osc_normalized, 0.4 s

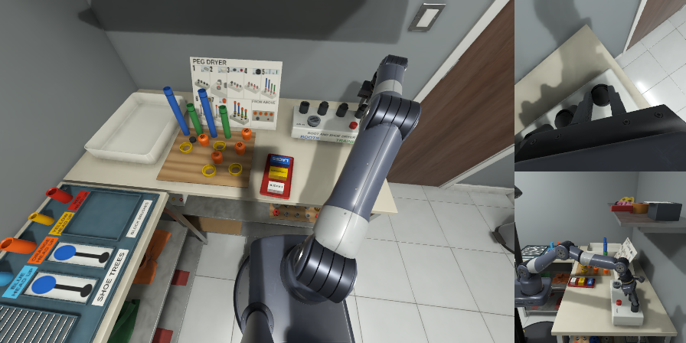R 720 -345 137, 37 -19 -91, -46 -89 0, 30. Base. Head 0 56. Camera 13 152 643, 56 0 -83, 0 -100 0

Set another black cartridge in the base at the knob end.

[0.002, 0.005, -0.024, 0.000, 0.000, 0.000, 0.55, 0.000, 0.000, 0.000, 0.000, 0.000]
